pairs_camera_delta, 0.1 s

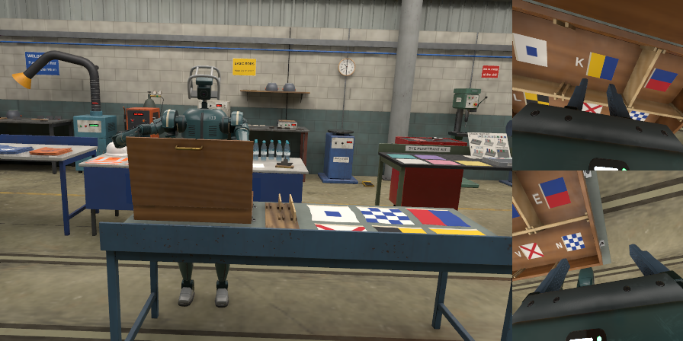R -629 -25 2174, -4 98 21, -100 -3 -1, 110. L -311 111 2053, -4 98 19, -100 -5 0, 36. Base. Camera 663, 3 -98 -20

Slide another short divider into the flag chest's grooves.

R: position x=+0 y=+0 z=+0 | L: position x=+47 y=+0 z=+1 rotation rx=+0.3 ry=+0.1 rz=-0.2
